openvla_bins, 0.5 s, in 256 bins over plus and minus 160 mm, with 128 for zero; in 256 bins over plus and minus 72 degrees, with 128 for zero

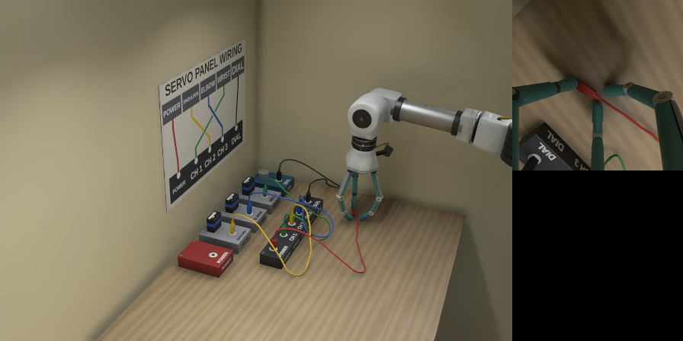R 259 116 1568, -1 86 51, -2 50 -86, 33, tips 0 -38 200, 14 7 200, -14 8 200. Base. Camera 1587, 1 -89 -46

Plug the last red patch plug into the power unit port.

127 128 128 128 128 128 26 128 127 127 120 124 129 136 123 129 128 128 128
